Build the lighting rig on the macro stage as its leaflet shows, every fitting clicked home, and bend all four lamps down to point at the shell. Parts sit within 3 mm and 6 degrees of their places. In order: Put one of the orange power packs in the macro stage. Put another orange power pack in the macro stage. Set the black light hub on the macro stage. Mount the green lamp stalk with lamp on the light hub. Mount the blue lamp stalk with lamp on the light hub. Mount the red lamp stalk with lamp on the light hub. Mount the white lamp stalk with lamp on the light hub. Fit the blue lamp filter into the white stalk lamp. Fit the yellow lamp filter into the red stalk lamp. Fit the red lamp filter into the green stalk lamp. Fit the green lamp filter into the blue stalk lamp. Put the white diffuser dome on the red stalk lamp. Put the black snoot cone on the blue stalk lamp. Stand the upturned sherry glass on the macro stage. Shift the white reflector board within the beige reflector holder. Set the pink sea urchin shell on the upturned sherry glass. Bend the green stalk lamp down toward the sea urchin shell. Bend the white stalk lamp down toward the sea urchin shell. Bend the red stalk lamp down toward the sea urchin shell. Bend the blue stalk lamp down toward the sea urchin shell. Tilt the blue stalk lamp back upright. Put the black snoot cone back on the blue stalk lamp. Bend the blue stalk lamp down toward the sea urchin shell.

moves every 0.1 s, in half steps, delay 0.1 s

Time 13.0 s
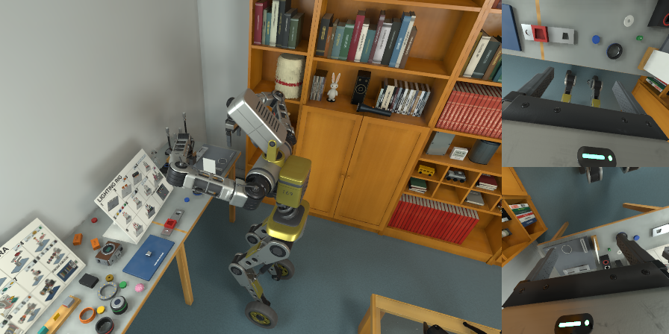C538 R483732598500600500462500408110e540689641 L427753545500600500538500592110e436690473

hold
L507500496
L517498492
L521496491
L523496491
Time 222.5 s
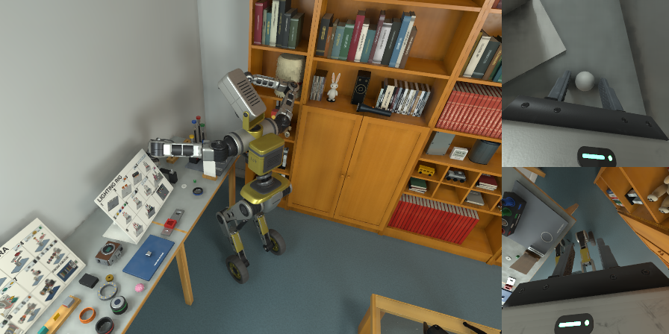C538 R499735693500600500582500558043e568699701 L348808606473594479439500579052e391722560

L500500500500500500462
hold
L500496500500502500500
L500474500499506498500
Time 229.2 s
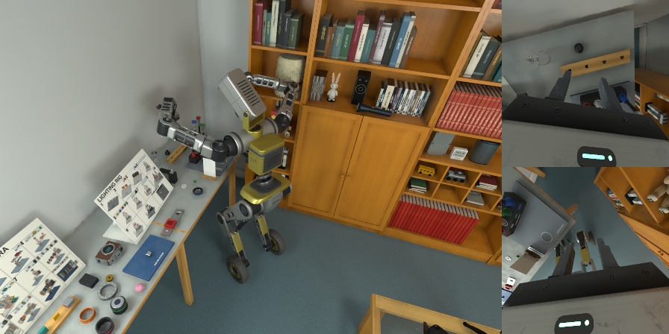C538 R499735693500600500582500558043e568699701 L375761663488598516568496573052e397704582

L439582527496462501500
L462600516497468502500
L483608507497474502500
L494604502498478501500
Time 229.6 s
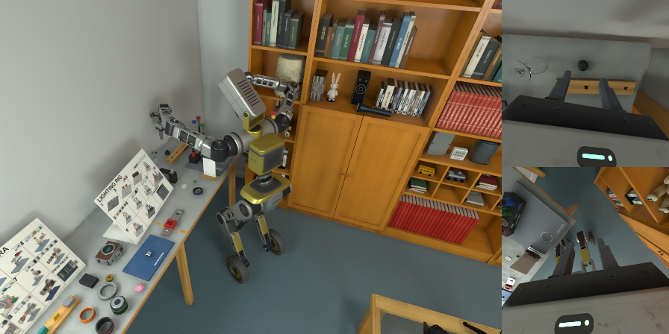C538 R499735693500600500582500558043e568699701 L364779669485599509546499589052e401715597

L497584499501486502500
L500562500501494502500
L500534500
hold
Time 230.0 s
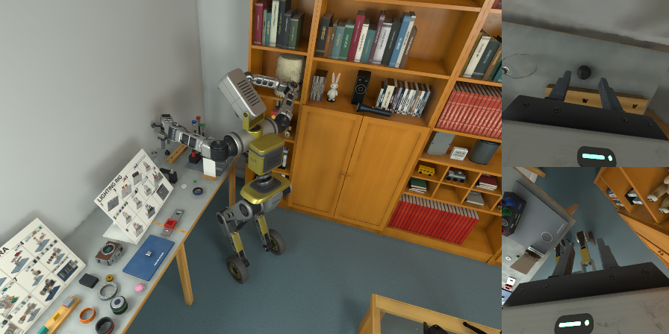C538 R499735693500600500582500558043e568699701 L364795669484598507538500592052e403724601

hold
hold
L500520500
L502540499
L502552499
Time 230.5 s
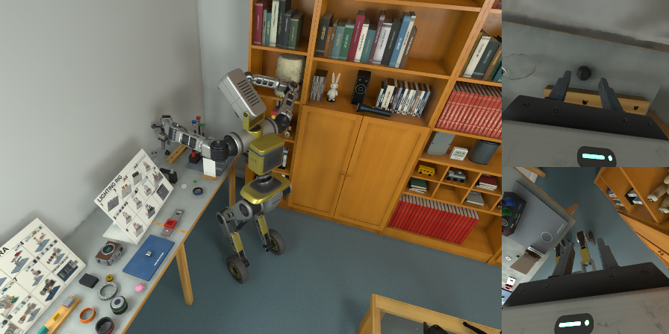C538 R499735693500600500582500558043e568699701 L364797669484598507538500592052e403726601

L500550500
L502540499
L500528500
L500514500
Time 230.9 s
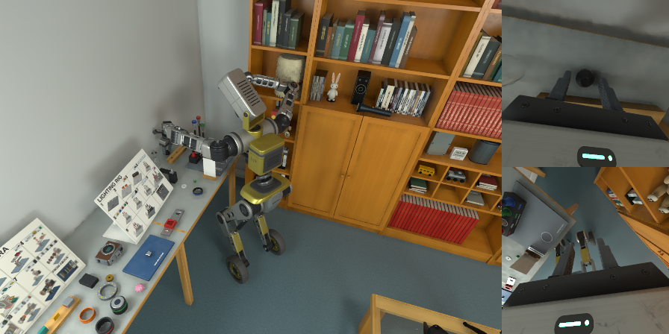C538 R499735693500600500582500558043e568699701 L364807668484598507538500592052e405732603

hold
hold
hold
L500500500498500501460
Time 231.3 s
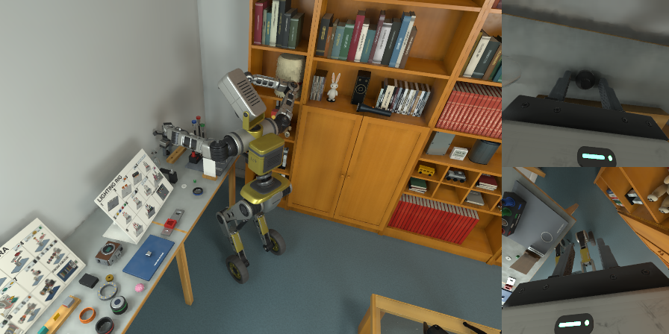C538 R499735693500600500582500558043e568699701 L364809668484598507538500592052e406733604

L500500500500500500460
L500502500500500500460
L499502498500500500490
L500496500499502498490
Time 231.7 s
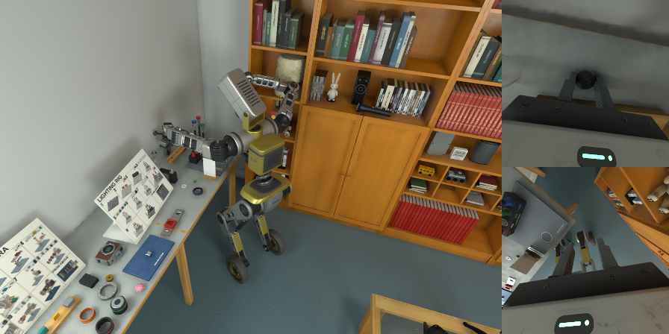C538 R499735693500600500582500558043e568699701 L364809668484598507538500592034e406733604

L500476500499500498490
L501448502
L500418500
L500398500500498500500
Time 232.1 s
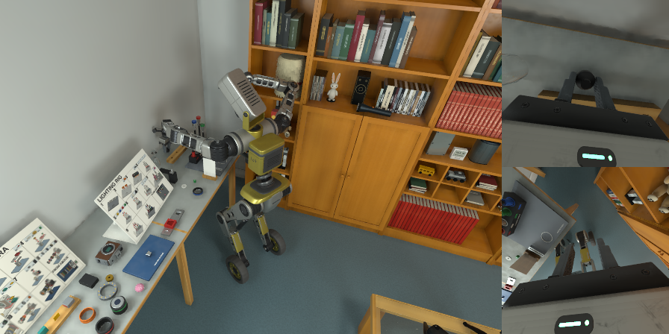C538 R499735693500600500582500558043e568699701 L364801668484599506538500592034e405730603

L500388500e492430488
L502386499500496500500e497432492
L502386499
L500388500499498498500
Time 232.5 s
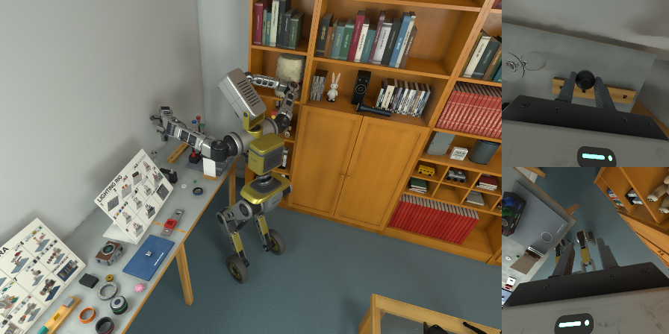C538 R499735693500600499582500558043e568699701 L364777668483598506536500593034e403716600

L500386500499498498500
L503386501500496500500
L508388502500492500500
L523392506499488498500
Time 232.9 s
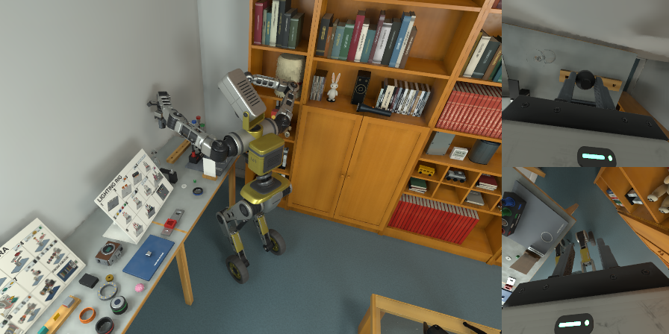C538 R499735693500600500582500558043e568699701 L364753668484598506534500594034e405706600

L547406512499476498500
L570422517499464498500
L591446523499456498500
L602464525501452497500
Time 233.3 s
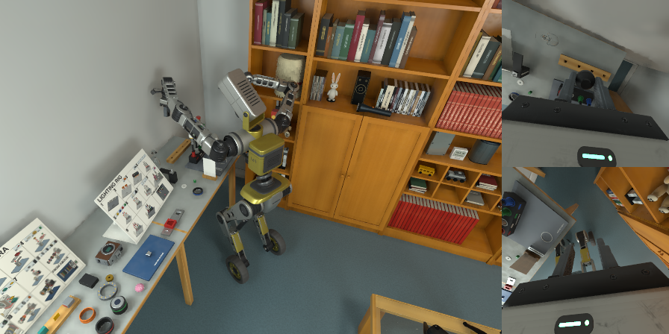C538 R499735693500600500582500558043e568699701 L376734671484599502514500599034e412697605

L608472523501448497500
L610474522499446498500
L611474521499446498500
L609476517498446501500
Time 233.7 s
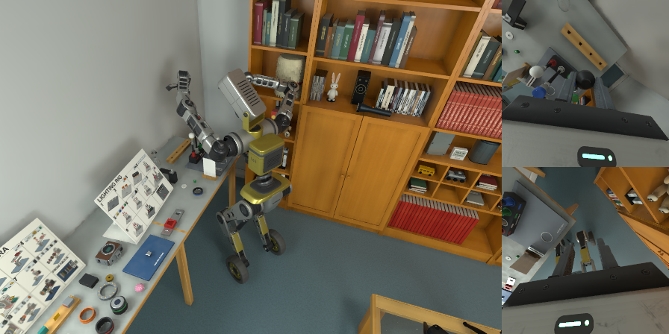C538 R499735693500600500582500558043e568699701 L399728676485599496476500597034e419691609

L609484515499444503500
L606498512499446503500e544482521
L582538509498458501500
L551578507500472500500
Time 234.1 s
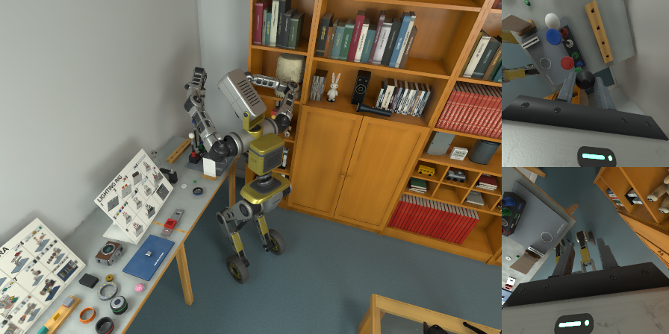C538 R499735693500600500582500558043e568699701 L422726679486598490441500581034e429687614

L522602504500486500500
L506602501
L502584499
L500562500
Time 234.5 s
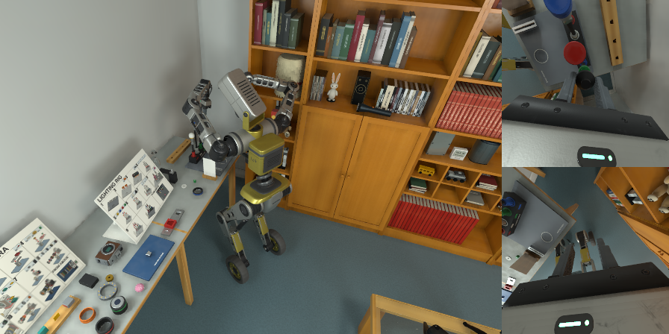C538 R499735693500600500582500558043e568699701 L426747680486598488434500575034e425692615

L500532500
L500510500
hold
hold
L498506501
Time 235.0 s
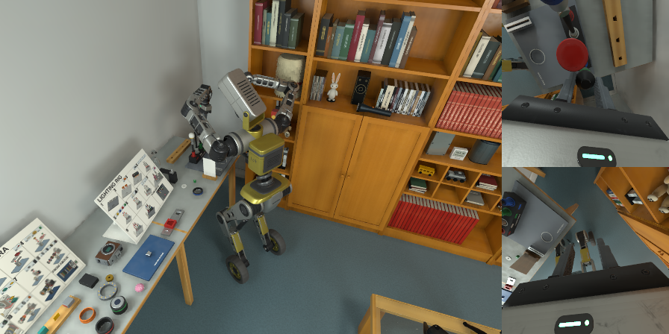C538 R499735693500600500582500558043e568699701 L426752680487598488434500575034e423695615

L497512499
L499514498
L500512500
L500512500
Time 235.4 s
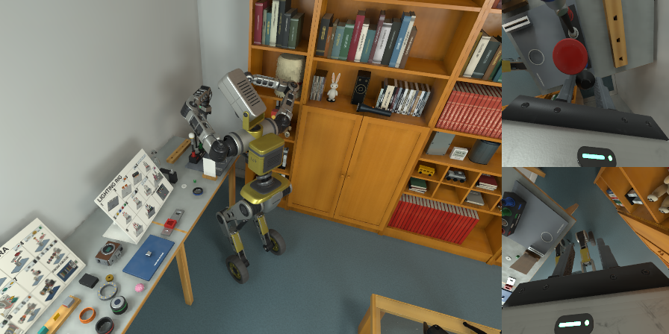C538 R499735693500600500582500558043e568699701 L426755679487598488434500575034e422696615

L500512500
L500508500
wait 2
L500516500
L500526500
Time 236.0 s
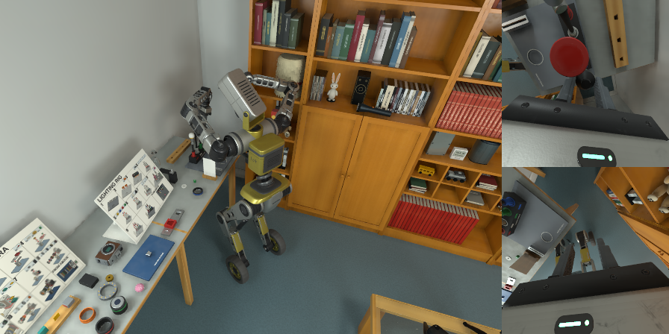C538 R499735693500600500582500558043e568699701 L426756680486598488434500575034e422697615

L500526500
hold
hold
hold
L500518500
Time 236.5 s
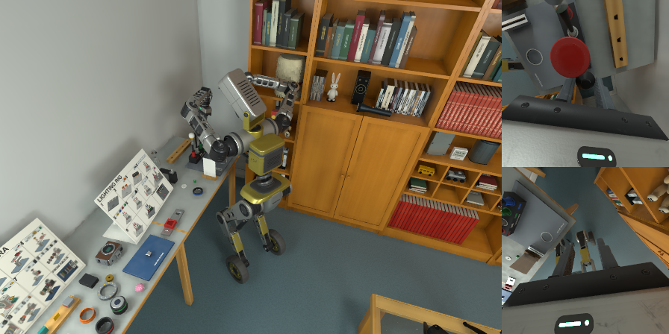C538 R499735692500600500582500558043e568699701 L426757680486598489434499575034e422697615

L500510500
L500504500
L500498500
hold
L500496500
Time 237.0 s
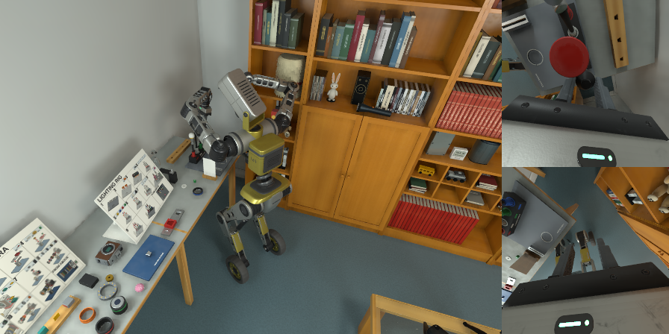C538 R499735693500600499582500558043e568699701 L426756679486598488434500575034e422697615

hold
hold
L500496500500500500515
hold
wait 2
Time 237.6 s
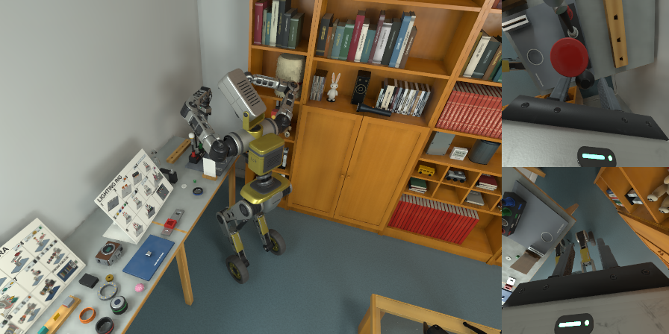C538 R499735693500600500582500558043e568699701 L426756679486598489434500575049e422697615

L500492500
L500472500
L501456502
L500452500
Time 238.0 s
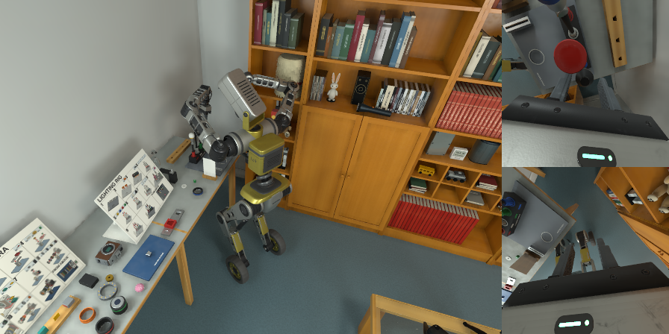C538 R499735693500600500582500558043e568699701 L426752680487598488434500575049e423696615

L500466500
L500484500
hold
hold
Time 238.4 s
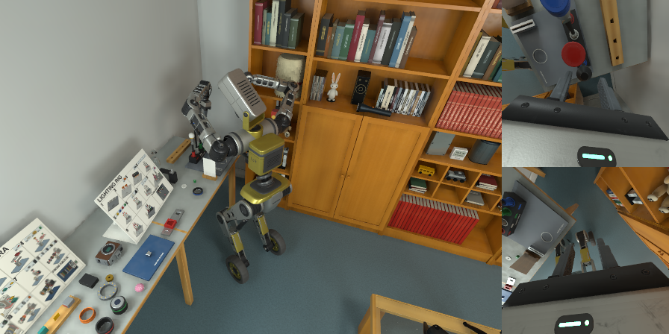C538 R499735693500600500582500558043e568699701 L426746680487598488434500575049e424693614

hold
L500470500500500500525
L498438497
L488412489502502499500
L471408479501504497500
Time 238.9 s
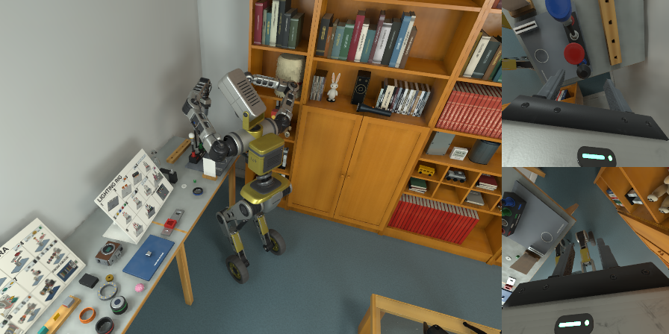C538 R499735693500600499582500558043e568699701 L426740679487598488434500575074e426691614

L446430460502506496500e479464459
L425462444501510494500
L413490436501512494500
L410508436501510494500
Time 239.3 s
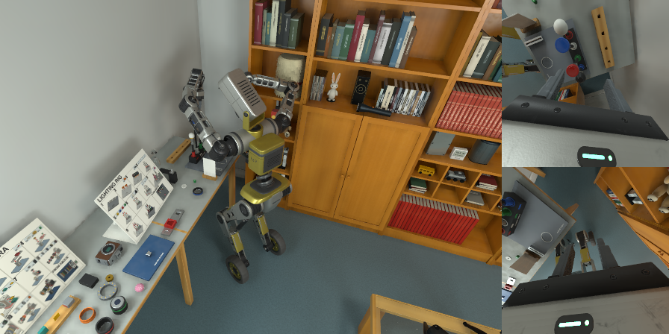C538 R499735693500600499582501558043e568699701 L416725672489599490438500578074e421684606

L408520437502510496500
L408524440502510496500
L405526444502508496500
L405528446502508496500
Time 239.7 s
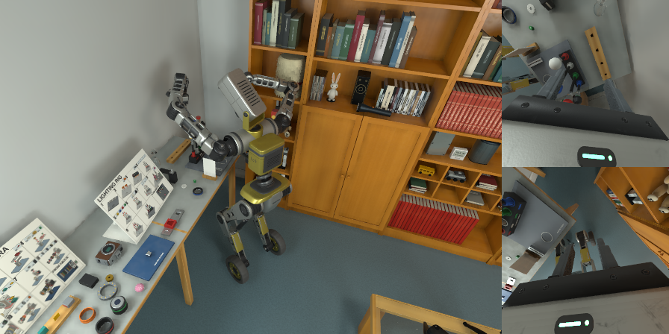C538 R499735693500600499582501558043e568699701 L396728658492599493444501583074e408687592

L404530449502508496500
L406532451502508496500
L406532451502508496500e481522472
L406536451502508499500
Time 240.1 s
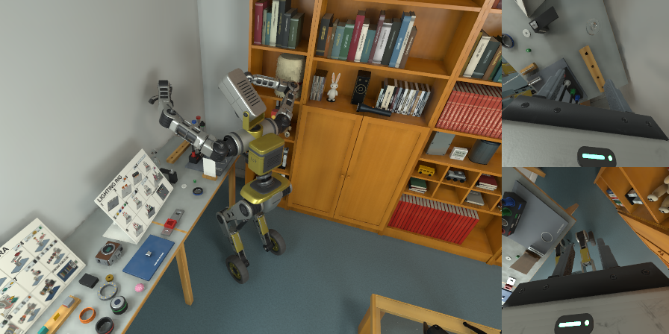C538 R499735693500600499582501558043e568699701 L375734647495600495449501586074e401693582

L413548455503508498500
L425568462502508496500
L449588475502508496500
L474602486503510498500
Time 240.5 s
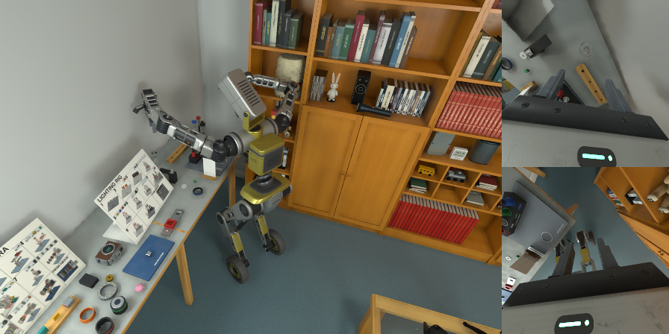C538 R499735693500600500582501558043e568699701 L357745637497600497455501589074e397699579

L489606495503510498500
L497602499503508498500
L501584502
L501560502502502499500
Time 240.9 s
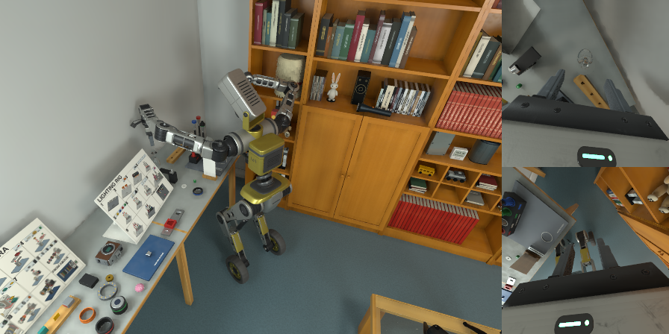C538 R499735693500600500582501558043e568699701 L353767636500600499461500592074e394710576

L500532500
hold
hold
hold
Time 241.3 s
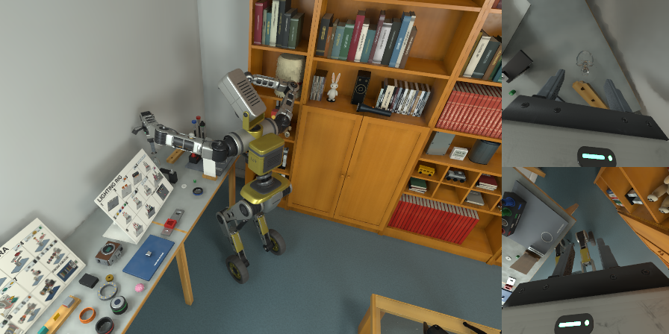C538 R499735693500600500582500558043e568699701 L354775636500600500462500592074e393713576

hold
L501518502
L502536503
L503546501
L500542500
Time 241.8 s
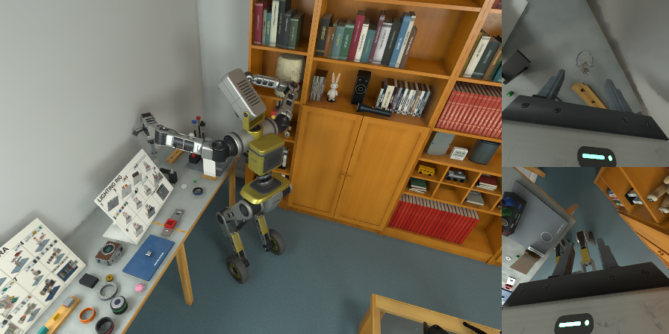C538 R499735693500600500582500558043e568699701 L354779636500600500462500592074e393715576

L500536500e500508507
L501526502e500504507
L500512500
hold
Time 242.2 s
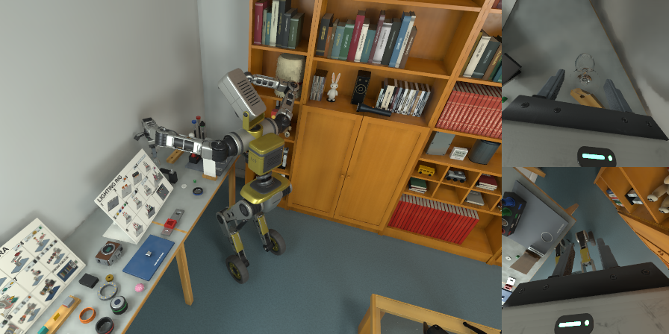C538 R499735693500600500582500558043e568699701 L354787636500600500462500592074e393717577

hold
hold
hold
L500500500500500500496
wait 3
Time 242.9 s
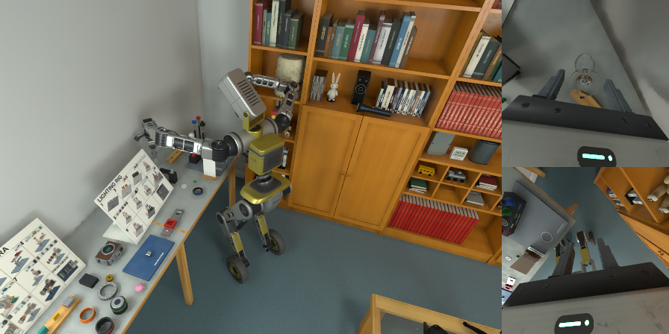C538 R499735693500600500582500558043e568699701 L354787636500600500462500592074e393718577

hold
L500500500500500500496
hold
L500500500500500500496
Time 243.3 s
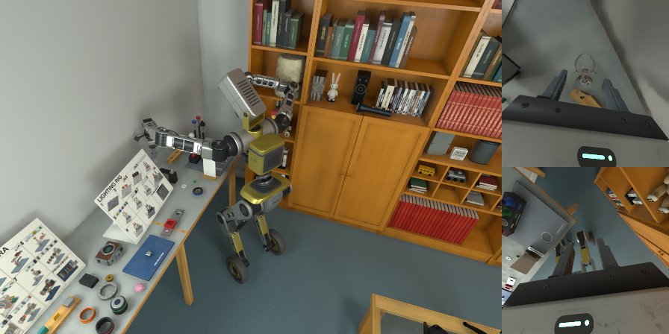C538 R499735693500600500582500558043e568699701 L354787636500600500462500592066e393718577

hold
L500500500500500500496
hold
L500500500500500500496
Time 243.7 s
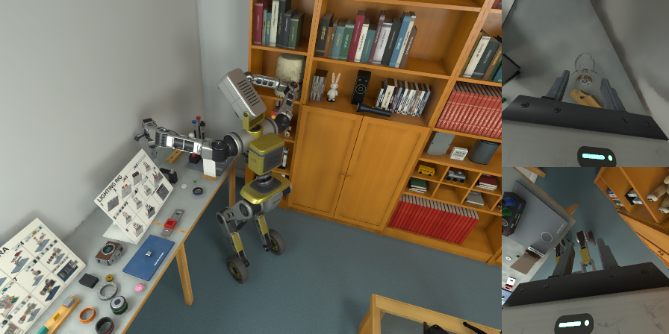C538 R499735693500600500582500558043e568699701 L354787636500600500462500592058e393718577

hold
L500500500500500500496
hold
L500500500500500500496
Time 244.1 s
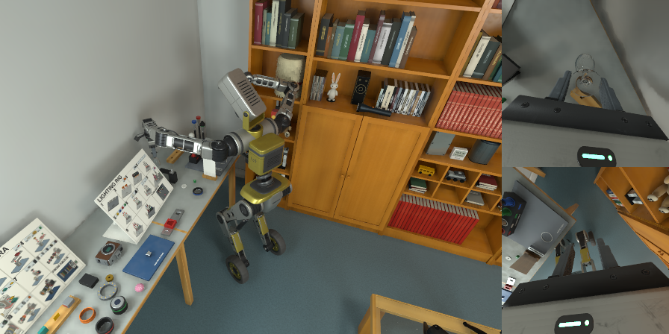C538 R499735693500600500582500558043e568699701 L354787636500600500462500592051e393718577

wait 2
L500496500
L500476500
L500448500
L500420500500502500500
L501400502498504501500
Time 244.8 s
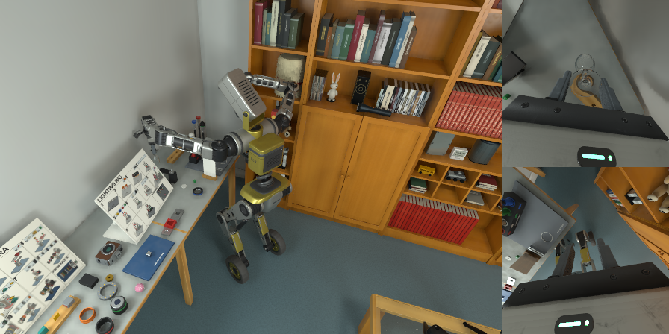C538 R499735693500600500582500558043e568699701 L354780636500600500462500592051e393715576

L501390502498504501500
L501386502500504500500
L500386500500504500500
L502388499499506498500
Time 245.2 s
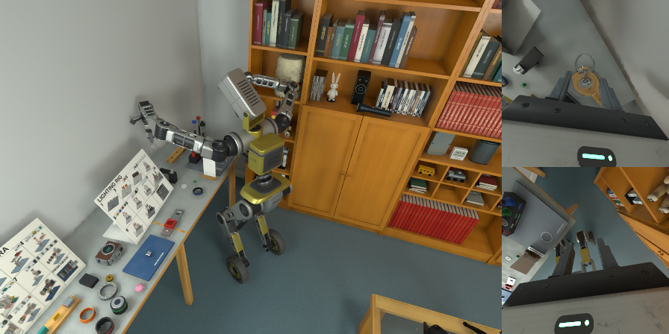C538 R499735693500600500582500558043e568699701 L354756636500600500465500594051e394706576

L509390499499508498500
L522394497500510500500
L548408496500514500500
L574426495500520500500e510456462
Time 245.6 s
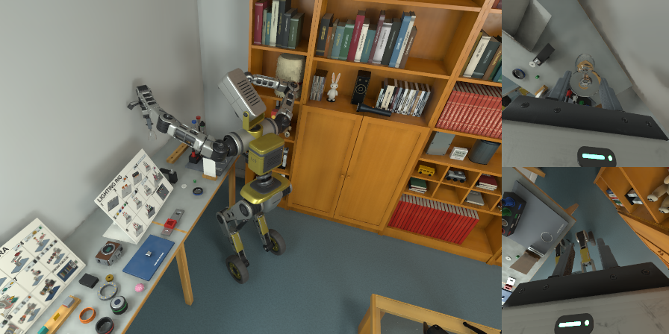C538 R499735693500600500582500558043e568699701 L357733636500600500471500596051e398697579

L594456492500526500500
L607480490500528500500
L612494491499528498500
L614498492499528498500
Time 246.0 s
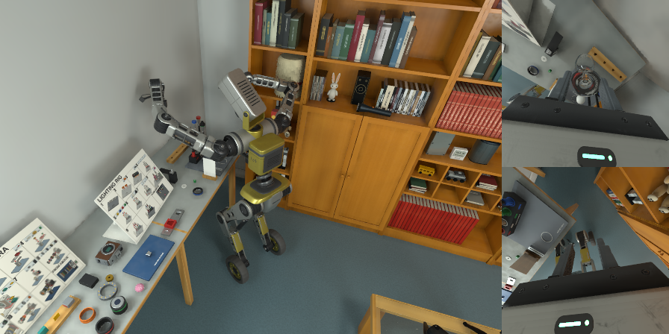C538 R499735693500600499582500558043e568699701 L378725634499600500490500599051e399690569

L615500491501528497500
L615502491501528497500e504490478
L612502491499528498500e506486488
L614502492499528498500e509484499
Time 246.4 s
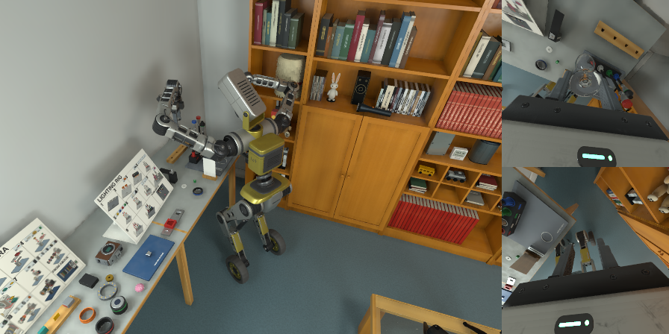C538 R499735693500600499582500558043e568699701 L402725632499600500510500599051e399689563

L614502497501530497500
L615502501501534497500
L614500514499540498500
L613500527499548498500e522474557
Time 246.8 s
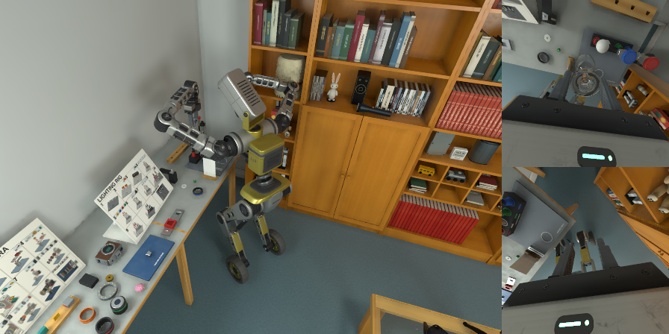C538 R499735693500600500582500558043e568699701 L426725631499600500533500594051e401685564

L608502540501554497500e530476572
L602504549502558499500e532484582
L595518554500560500500e532496589
L586538555499558498500e533506587
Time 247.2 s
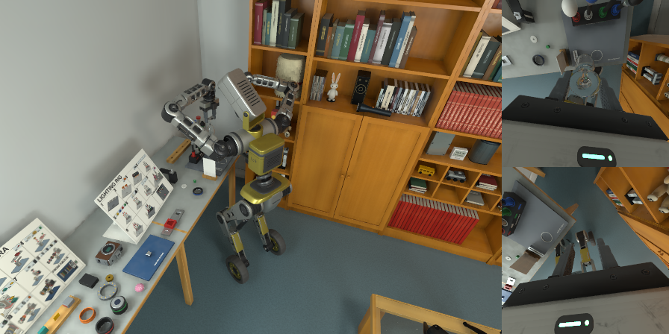C538 R499735693500600500582500558043e568699701 L448725640499600500568501573051e407680579

L565568542501546497500
L541592528502532499500
L519606514502518499500
L505612504500510500500e487544523
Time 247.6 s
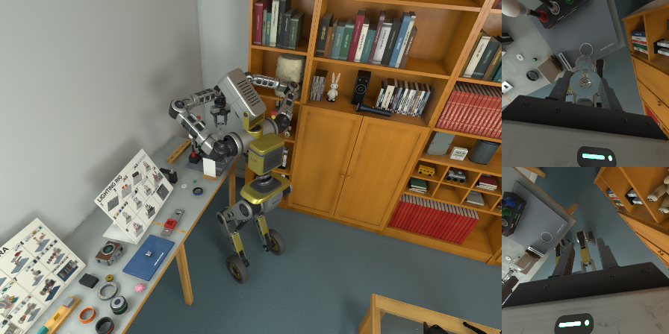C538 R499735693500600500582500558043e568699701 L460741648500600500587501549051e412685594

L500612500e486542519
L500610500500504500500e489546522
L500608500500504500500e491548523
L500602500500504500500e496546522
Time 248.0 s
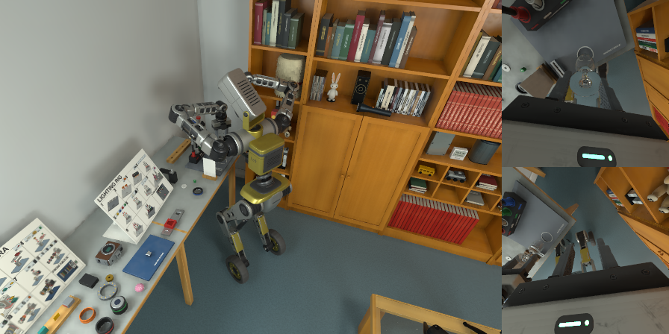C538 R499735693500600500582500558043e568699701 L461765648500600499589500546051e409694600

L500582500
L499558498
L501530497
L502510499
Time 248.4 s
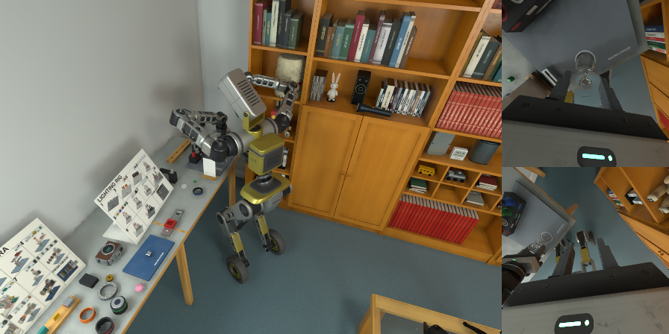C538 R499735693500600500582500558043e568699701 L461781648500600499590500545051e408703604

hold
hold
L500506500502500499500
L499512498
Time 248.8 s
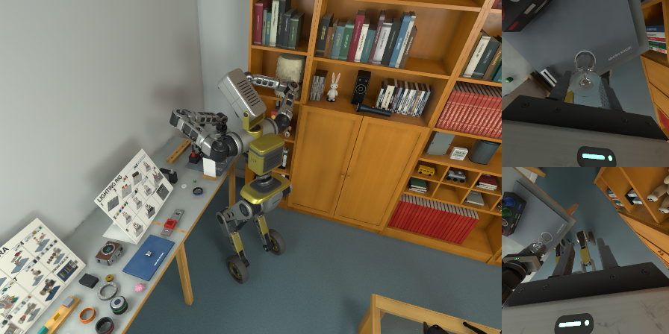C538 R499735693500600500582500558043e568699701 L461782648500600500590500545051e408704604

L501514497503500501500
L500514500
L500512500
L500510500
